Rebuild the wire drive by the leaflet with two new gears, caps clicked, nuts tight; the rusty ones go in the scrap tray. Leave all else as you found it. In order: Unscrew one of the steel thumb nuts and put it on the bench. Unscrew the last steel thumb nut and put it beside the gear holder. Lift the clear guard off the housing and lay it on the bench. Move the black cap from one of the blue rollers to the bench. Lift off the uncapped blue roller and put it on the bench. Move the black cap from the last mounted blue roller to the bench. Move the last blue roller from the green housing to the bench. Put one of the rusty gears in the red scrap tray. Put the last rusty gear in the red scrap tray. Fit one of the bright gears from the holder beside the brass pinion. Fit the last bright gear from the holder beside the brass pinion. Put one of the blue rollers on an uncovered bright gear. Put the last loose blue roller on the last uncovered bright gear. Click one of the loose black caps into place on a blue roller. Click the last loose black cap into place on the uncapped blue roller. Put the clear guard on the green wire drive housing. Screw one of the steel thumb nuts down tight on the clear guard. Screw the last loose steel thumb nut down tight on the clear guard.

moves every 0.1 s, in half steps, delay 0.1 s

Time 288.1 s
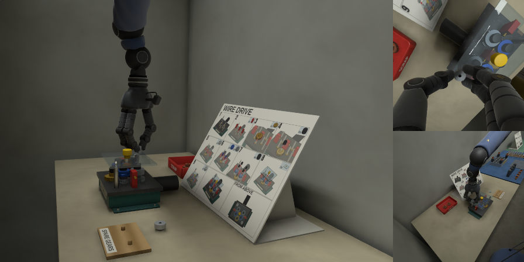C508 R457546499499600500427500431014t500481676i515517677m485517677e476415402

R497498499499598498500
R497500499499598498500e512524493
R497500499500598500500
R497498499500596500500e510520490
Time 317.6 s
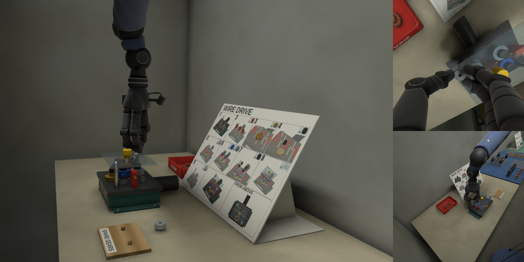C508 R457546499499600500457500410014t500481676i515517678m485518678e474413403

R497498499499602498500e513522491
R499498498500600500500
R497498499500598500500e510520490
R497498499500580500500
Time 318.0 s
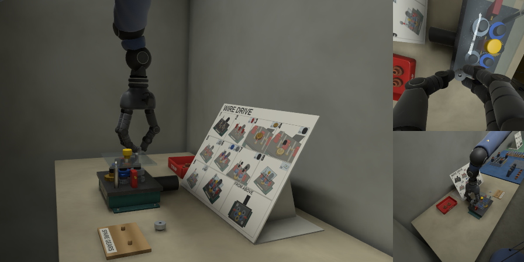C508 R457546499499600500407500463014t500481676i515517678m485518678e477417401

R496496500499540498500
R496498502499512498500
R496498502
hold
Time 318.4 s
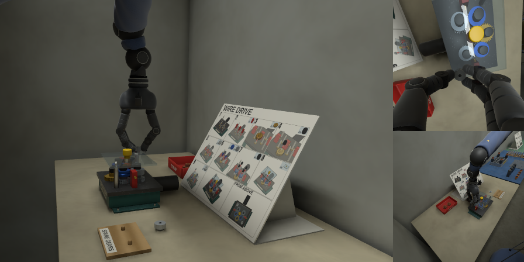C508 R457547498500600500401500489014t500481676i515517678m485518678e477418401

R496496502500506500500t500518493i500489496m500486495
R496496500500522500500t500527487i500481492m500479491
R496498500500536500500t500528486i500480491m500478490
R496498500500540500500t500529485i500480491m500477490
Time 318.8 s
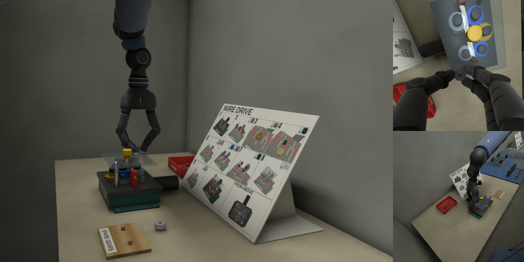C508 R457547498500600500400500500013t500482676i515516677m485517678e478419400

R496496500500540500500e504506495
R496496500500540500500
R496496500499542498500
R496496500499542498500
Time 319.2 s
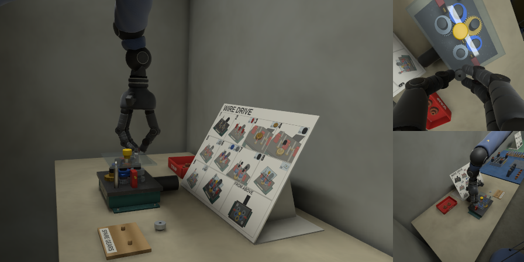C508 R457547498500600500403500525012t500482676i515516677m485517678e478420400

R496496502500540500500
R496496502502540499500e503508494
R496496500502540499500
R496496500500542500500
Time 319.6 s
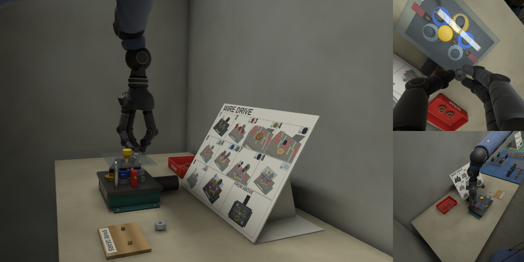C508 R457547498500600500417500555012t500482676i515516677m485517678e479422399

R496496502500542500500
R496496502499540498500
R496496502499540498500e504506498
R496496502500540500500
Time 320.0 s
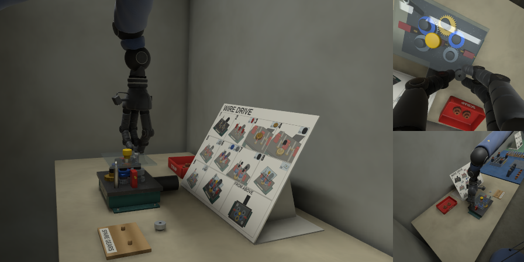C508 R457547498500600500436500577012t500482676i515516677m485517678e480423399

R496496502500538500500
R496496502500528500500
R496496502500518500500
R498496501500514500500
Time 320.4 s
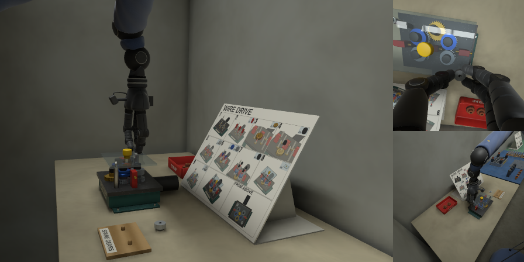C508 R456547498500600500455500589012t500482676i515515677m485517678e480425399

R498496501500514500500e499500498
R498496501500516500500
R496496502500516500500
R498498501500498500500
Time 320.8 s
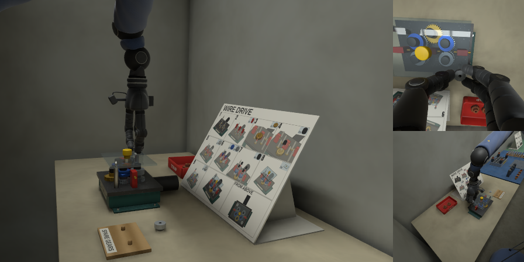C508 R456547497500600500464500593012t500482676i515515677m485518678e480425399

Rt500528486i500483493
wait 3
Rt500525489i500485494m500480492
Rt500511496i500494498m500491497
Rt500499500i500501500m500501500
Rt500498500i500502500m500501500
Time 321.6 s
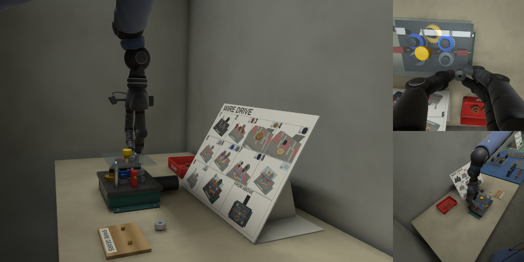C508 R456547497500600500462499592014t500481676i515516677m485519678e480425398

Rt500497500i500503500m500502500
R498498501t500497500i500504500m500503500
Rt500495500i500506500m500505500
Ri500506501
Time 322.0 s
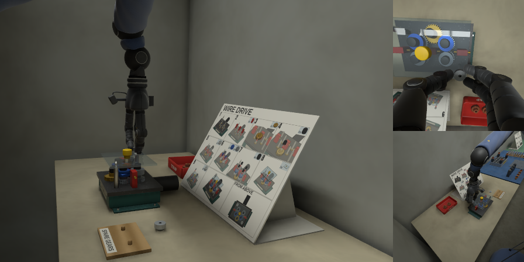C508 R456547498500600500462500592022t500477677i515521677m485522678e480425399

hold
Rm500501500
hold
R496484502
R497468499t500498500i500501500m500501500
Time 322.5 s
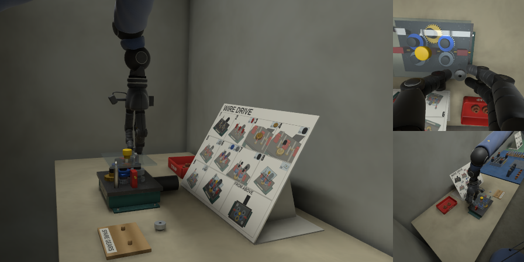C508 R456547497500600500462500593028t500474677i515525678m485525678e480425399

R500452491500488500500
R505446479500472500500i500501500e484468466
R516454458500456500500e483470443
R522470434500446500500e486486423
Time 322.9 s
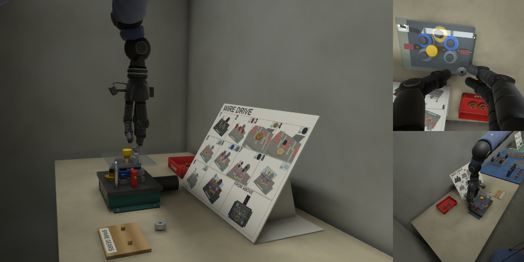C508 R457537494500600501450499586031t500472677i515526678m485526678e477418391

R528488421500442500500e490500413
R530496416497440499500
R529504419497440499500
R528510420498440501500
